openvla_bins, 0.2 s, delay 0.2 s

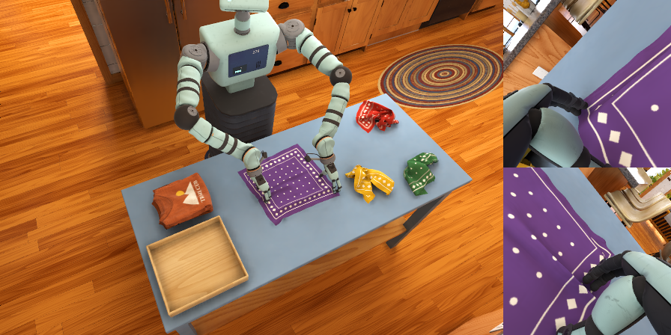R 47 113 1437, -3 57 82, 52 71 -47, 57, tips 13 4 104, 17 74 105, 3 74 105. L 337 71 1476, -2 57 82, -57 -68 46, 81, tips 12 10 103, 18 -88 105, 3 -89 105. Base. Camera 2098, 3 -57 -82

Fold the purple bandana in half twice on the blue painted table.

128 127 127 128 128 128 182 128 128 128 128 128 128 129 128 129 128 128 128 128 128 128 255 128 128 128 128 128 128 128 128 128 128 128 128
